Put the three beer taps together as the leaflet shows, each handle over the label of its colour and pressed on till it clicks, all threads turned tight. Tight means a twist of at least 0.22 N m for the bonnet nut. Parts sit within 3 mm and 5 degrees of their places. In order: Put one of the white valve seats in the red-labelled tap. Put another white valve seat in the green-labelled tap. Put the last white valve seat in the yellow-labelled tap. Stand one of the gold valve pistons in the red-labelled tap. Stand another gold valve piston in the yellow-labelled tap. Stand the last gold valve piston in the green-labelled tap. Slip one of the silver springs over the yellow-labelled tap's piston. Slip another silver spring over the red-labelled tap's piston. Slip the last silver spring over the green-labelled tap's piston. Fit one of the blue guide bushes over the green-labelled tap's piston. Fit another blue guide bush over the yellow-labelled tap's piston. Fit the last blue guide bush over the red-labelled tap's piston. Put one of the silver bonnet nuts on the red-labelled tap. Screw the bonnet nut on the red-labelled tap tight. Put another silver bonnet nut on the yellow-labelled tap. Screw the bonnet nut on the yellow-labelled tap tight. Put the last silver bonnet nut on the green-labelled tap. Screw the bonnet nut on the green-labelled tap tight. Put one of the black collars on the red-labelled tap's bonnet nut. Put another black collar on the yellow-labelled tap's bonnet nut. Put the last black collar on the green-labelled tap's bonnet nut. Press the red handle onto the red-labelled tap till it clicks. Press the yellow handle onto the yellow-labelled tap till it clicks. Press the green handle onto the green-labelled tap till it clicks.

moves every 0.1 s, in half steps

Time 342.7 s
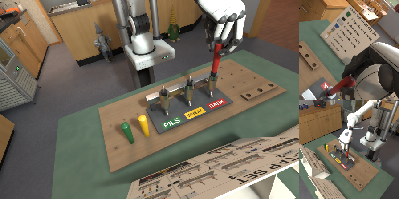C544 R553564372501600499567498426018t521546676i534586678m508585677r486561579l469559572e480485484

R498510502
R498500502
R498496500
R498492500
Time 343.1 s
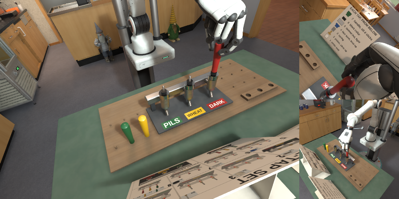C544 R553564372501600500567499426019t521546676i535587678m508585677r486561579l469559572e480485484

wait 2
Rt503525491i497486495m500489495
Rt501509498i499495499m500496499
Rt500499500i500501500m500501500
Rt500499500i500501500
Rt500499500i500502500m500502500
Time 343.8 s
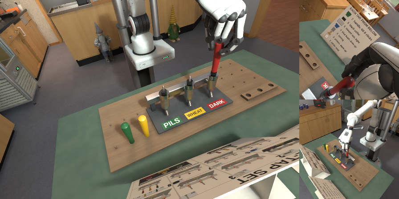C544 R553563372501600499567499426023t521543677i535589679m509587678r486561579l469559572e480485484

Rt500499500i500502500m500502500
Rt500495500i500506500m500506500r500499502l500499502
Rt500492499i499507499m500508499r500496505
Rt500495500i499505500m500506500r500497508l501497507
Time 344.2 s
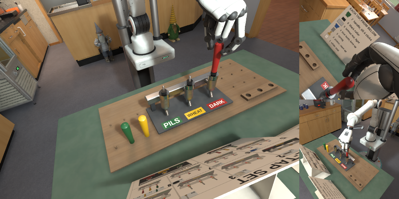C544 R553563372501600499567499426036t521538676i534595678m509594677r486558583l468558574e480485484

Ri499502500r500499506l501499504
Rr500500504l501498507
Rr500500503l501499506
Rr500500503
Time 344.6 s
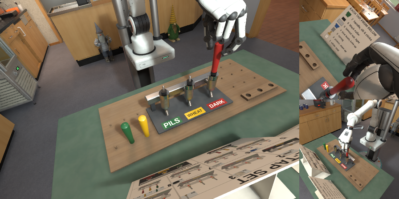C544 R553563372501600499567499426038t521537677i534596678m509596678r486557589l470556582e480485484

Rr500500503
Rr500500503l500500502
R498496502r500500503
R498486502
R498472500
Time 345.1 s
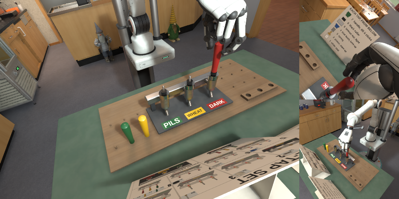C544 R553562372501600499567499426038t521537677i533596678m509596678r486557593l469556585e480485485

R496454501
R491440498
R465446481
R437468465
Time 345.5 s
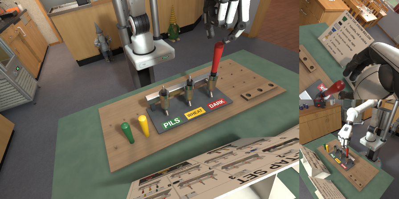C544 R550551370501600499567499426038t521537677i533596678m509596678r486557593l469556585e479485485

R418502454
R416530453
R416544453
R418548454
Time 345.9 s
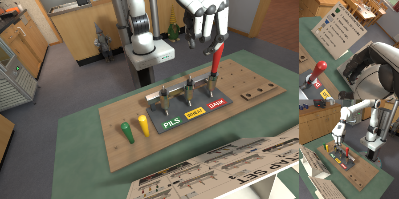C544 R533555360501600499568499426038t521537677i533596678m509596678r486557593l469556585e478486480

R418548454
R418550454
R418548454
R419548456
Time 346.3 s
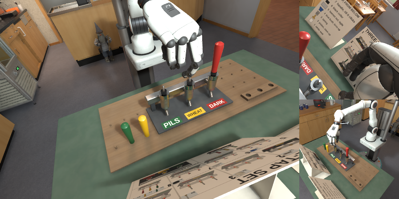C544 R515566349501600500568499426038t521537677i533596678m509596678r486557593l469556585e476488472

R419548456
R421548456
R421546456
R419546456
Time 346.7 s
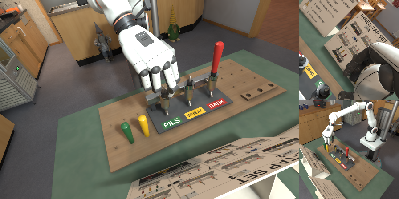C544 R498577339501600500568499426038t521537677i533596678m509596678r486557593l469556585e472492461

R423548457
R428548460
R444546469
R463542481
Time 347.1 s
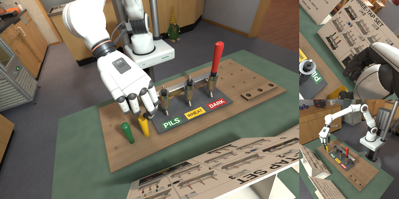C544 R483588330501600500567499426038t521537677i533596678m509596678r486557593l469556585e467498450

R482530492
R493518497
hold
hold
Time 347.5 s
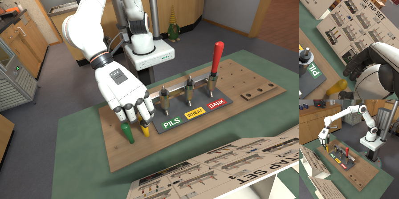C544 R480593328501600499567499426038t521537677i533596678m509596678r486557593l469556585e466500448

R503496503500500500500
hold
R500498502
hold
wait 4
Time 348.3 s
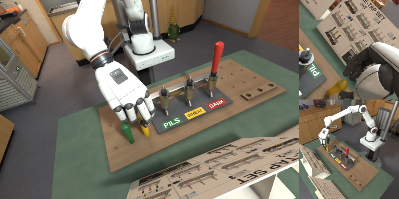C544 R480593328501600500567499426038t521537677i533596678m509596678r486557593l469556585e466500448

R503508503
R501518504
R500530502
R500536502
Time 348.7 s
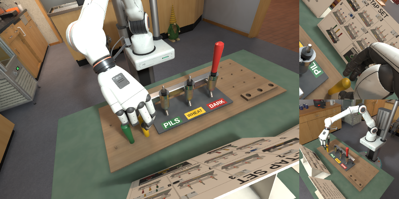C544 R480598328501600500567499426038t521537677i533596678m509596678r486557593l469556585e466501447

R500530502
R500518502
hold
hold
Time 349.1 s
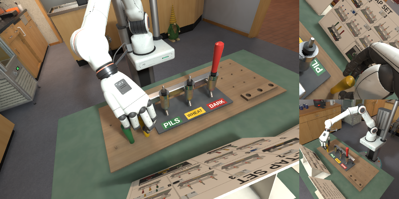C544 R480602328501600500567499426038t521537677i533596678m509596678r486557593l469556585e466502445

hold
Rt501505500i500493500m500495500
hold
Rt500505500i500493500m500495500
Rt500504500i500493499m500495500
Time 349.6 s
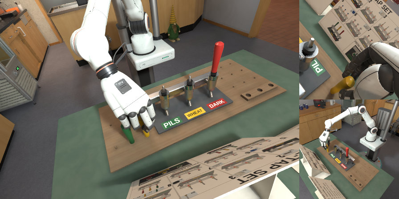C544 R480602328501600500567499426027t521542677i534589679m509591678r486557593l469556585e466501446

Rt500504500i500493500m500495500
Rt500499500i500498500m500495500
Rm500495500
Rm500494500
